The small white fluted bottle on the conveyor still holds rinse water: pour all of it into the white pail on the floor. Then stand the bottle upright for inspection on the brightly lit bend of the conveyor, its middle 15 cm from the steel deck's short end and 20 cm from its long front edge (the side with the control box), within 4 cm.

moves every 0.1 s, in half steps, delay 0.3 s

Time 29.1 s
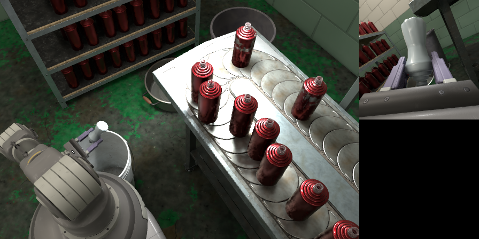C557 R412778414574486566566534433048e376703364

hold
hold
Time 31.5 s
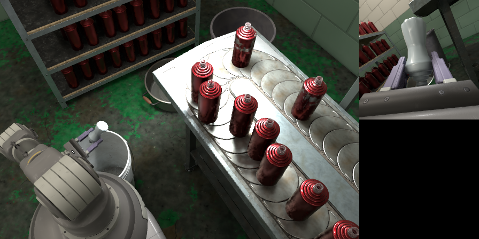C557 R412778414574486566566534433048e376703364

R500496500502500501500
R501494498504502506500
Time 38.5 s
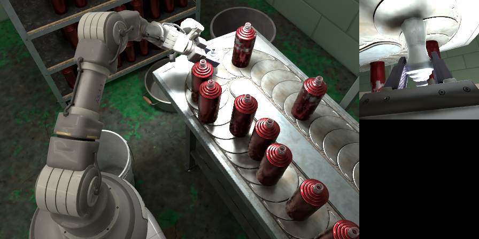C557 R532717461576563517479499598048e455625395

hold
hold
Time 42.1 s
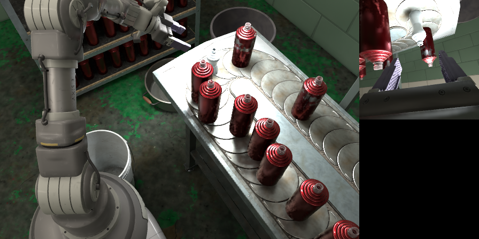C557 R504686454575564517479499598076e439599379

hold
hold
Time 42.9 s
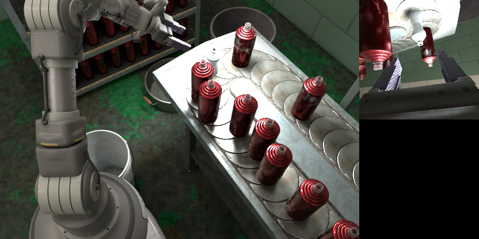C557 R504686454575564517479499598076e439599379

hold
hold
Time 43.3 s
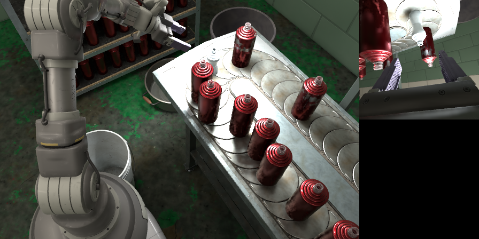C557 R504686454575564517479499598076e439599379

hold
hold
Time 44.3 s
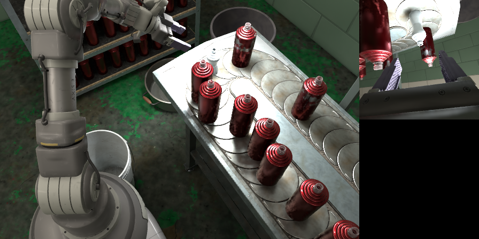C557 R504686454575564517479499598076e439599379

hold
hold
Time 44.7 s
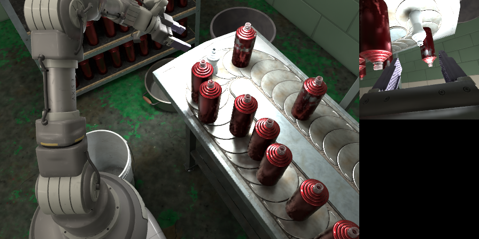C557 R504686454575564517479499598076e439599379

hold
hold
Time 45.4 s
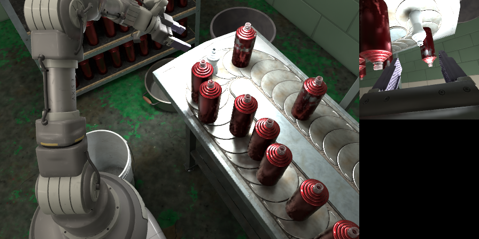C557 R504686454575564517479499598076e439599379

hold
hold
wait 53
done
